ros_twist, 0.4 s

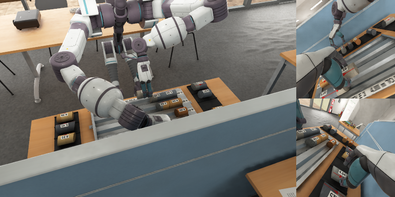R 900 -9 84, 0 10 -99, -4 99 10, 49, tips 22 23 153, 30 93 155, 6 92 155. L 613 -2 100, 11 -1 -99, -99 0 -11, 41, tips 21 -26 153, 30 -87 155, 5 -87 155. Base. Camera 1406 -232 873, -67 21 -71, 31 95 -1

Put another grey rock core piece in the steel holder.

right_twist: {linear: {x: 0.000, y: 0.000, z: 0.000}, angular: {x: 0.00, y: 0.00, z: 0.00}}
right_gripper: {position: 0.049}
right_thumb: {thumb_x: 0.000, thumb_y: 0.000, thumb_z: 0.000}
right_index: {index_x: 0.000, index_y: 0.000, index_z: 0.000}
right_middle: {middle_x: 0.000, middle_y: 0.000, middle_z: 0.000}
left_twist: {linear: {x: -0.016, y: -0.019, z: -0.008}, angular: {x: 0.00, y: 0.01, z: 0.00}}
left_gripper: {position: 0.026}
left_thumb: {thumb_x: 0.000, thumb_y: 0.000, thumb_z: 0.000}
left_index: {index_x: 0.000, index_y: 0.000, index_z: 0.000}
left_middle: {middle_x: 0.000, middle_y: 0.000, middle_z: 0.000}
cmd_vel: {linear: {x: 0.000, y: 0.000}, angular: {z: 0.000}}
